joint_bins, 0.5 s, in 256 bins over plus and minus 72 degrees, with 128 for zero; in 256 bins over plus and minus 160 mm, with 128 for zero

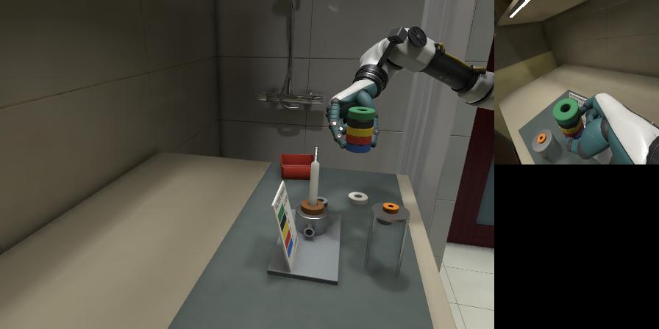R joints 18 43 101 82 -71 21, 506 -278 209, -8 73 -68, 99 10 0, 23, tips 15 21 124, 15 74 125, 6 45 63, -10 42 56, -22 42 51. Torso joints 447. Base. Camera 718 346 410, -2 -93 -37, -100 2 -1

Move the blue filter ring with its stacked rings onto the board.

105 122 127 127 144 110 21 128 128 128 128 128 128 128 128 128 128 128 128 128 128 128 128 128 128 128
